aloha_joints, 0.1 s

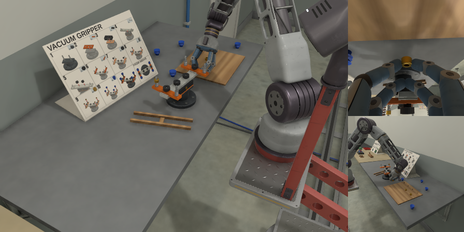R joints 44 36 104 29 72 120, 696 -221 62, 0 64 -77, -100 0 0, 12, tips 19 -13 146, 18 16 146, -18 4 147, -18 -7 146. Torso joints 379. Base. Camera 270 809 750, 36 -67 -65, -88 -47 0
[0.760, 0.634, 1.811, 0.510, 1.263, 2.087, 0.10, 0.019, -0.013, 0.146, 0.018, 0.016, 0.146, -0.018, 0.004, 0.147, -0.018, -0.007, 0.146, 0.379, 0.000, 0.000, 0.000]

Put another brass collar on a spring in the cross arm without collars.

[0.759, 0.619, 1.807, 0.508, 1.278, 2.097, 0.00, 0.019, -0.005, 0.143, 0.018, 0.003, 0.141, -0.018, -0.010, 0.140, -0.018, 0.005, 0.140, 0.379, 0.000, 0.000, 0.000]
